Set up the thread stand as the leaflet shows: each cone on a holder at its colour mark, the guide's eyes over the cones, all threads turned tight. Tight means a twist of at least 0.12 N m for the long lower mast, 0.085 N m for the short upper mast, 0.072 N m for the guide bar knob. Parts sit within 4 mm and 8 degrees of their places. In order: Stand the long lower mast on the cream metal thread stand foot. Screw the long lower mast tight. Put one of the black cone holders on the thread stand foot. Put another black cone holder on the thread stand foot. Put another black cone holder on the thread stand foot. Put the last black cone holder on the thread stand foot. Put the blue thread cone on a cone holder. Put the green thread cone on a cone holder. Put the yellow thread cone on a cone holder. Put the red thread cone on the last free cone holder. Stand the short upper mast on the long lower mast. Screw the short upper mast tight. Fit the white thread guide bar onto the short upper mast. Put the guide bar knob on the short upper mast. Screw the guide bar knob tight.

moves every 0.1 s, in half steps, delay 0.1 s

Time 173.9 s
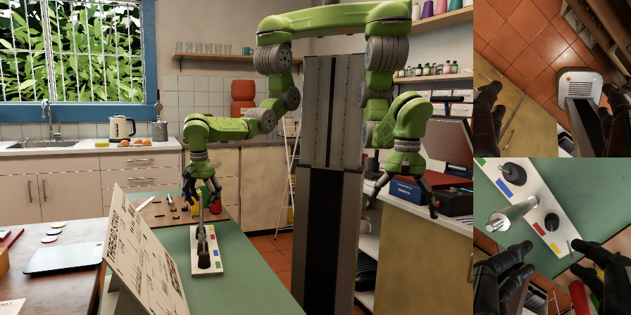C510 R467585510506599511409500542049t518467647i518533647m482532646r482468647e517522559 L604570454500600500411500546126t518574647i518426647m482426647r482574647e616531526

R500498500
R499524502
R501522503
R501508503
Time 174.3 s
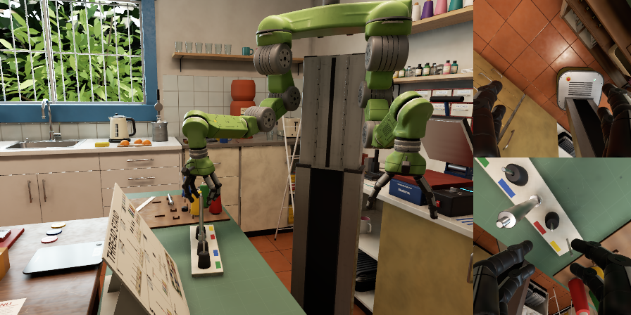C510 R467585510506599513409500542049t518467647i518533647m482532646r482468647e516520558 L604570454500600500411500546126t518574647i518426647m482426647r482574647e616531526

hold
hold
B499501500
B493507500
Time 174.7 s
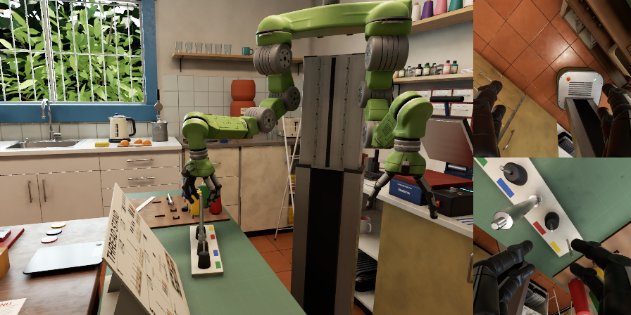C510 R467585510506599512409501542049t518467647i518533647m482532646r482468647e516521558 L604570454500600500411500546126t518574647i518426647m482426647r482574647e616531526

B483517500
B474526500
B471528500
B476523500
